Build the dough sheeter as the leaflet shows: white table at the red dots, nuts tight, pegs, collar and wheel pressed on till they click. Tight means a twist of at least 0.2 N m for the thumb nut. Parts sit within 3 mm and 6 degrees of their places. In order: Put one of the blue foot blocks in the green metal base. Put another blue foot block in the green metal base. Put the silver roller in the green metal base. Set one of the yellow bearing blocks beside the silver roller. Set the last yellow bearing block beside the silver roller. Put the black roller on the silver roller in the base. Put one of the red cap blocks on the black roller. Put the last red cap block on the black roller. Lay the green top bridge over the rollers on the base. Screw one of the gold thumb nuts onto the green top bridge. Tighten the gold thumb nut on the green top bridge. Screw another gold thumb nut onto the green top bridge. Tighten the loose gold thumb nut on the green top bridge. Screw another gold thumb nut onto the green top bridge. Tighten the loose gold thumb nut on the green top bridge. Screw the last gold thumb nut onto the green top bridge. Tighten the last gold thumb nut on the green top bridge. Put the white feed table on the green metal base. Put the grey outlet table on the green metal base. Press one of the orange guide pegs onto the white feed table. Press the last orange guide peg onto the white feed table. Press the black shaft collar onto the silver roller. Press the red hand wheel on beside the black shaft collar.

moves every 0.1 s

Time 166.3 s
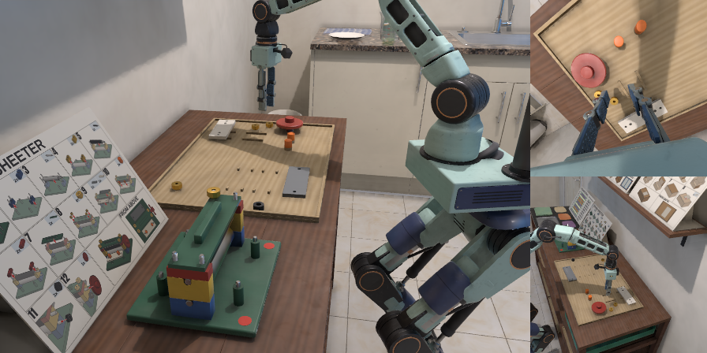C526 R501607609500600499455499411044e571515562

R508510549501493500500
R506515535501495500500
R503517519501497500500
R501512507
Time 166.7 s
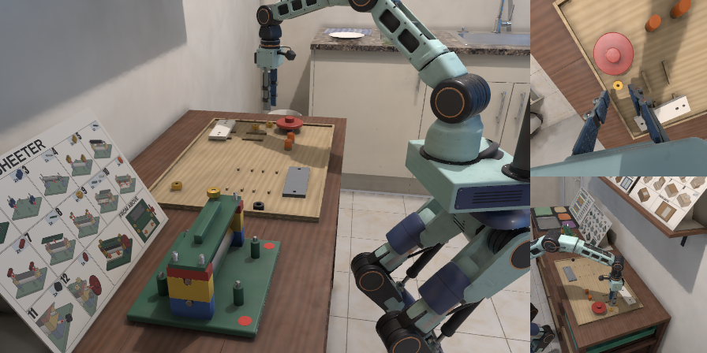C526 R504614627500600499463499407044e570524571

R500504502
hold
hold
hold
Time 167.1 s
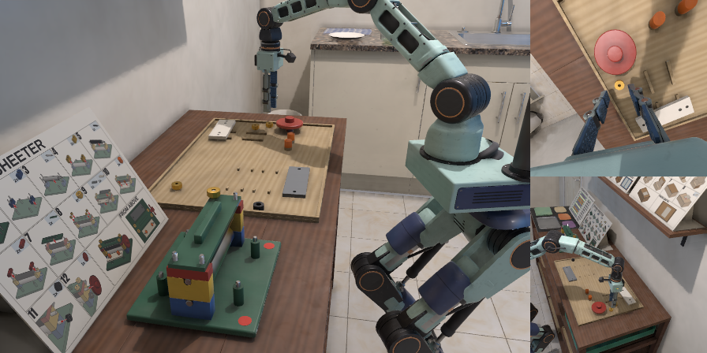C526 R504615627500600500463500407044e569524572

R499510500
R499521499500501500500
R499527499
R499525500
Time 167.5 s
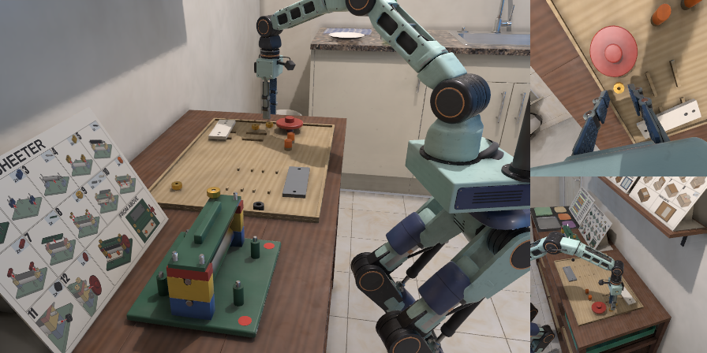C526 R504622627500600500462500407044e568526572

R500520500
R500515500
R500507500
hold
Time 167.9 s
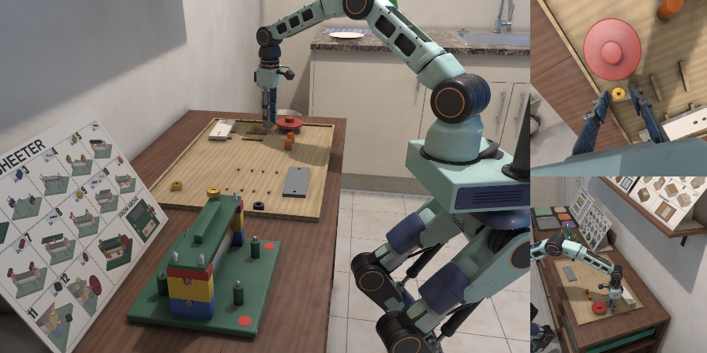C526 R504629627500600500462500407044e567528573

hold
R500500500500500500468
hold
hold
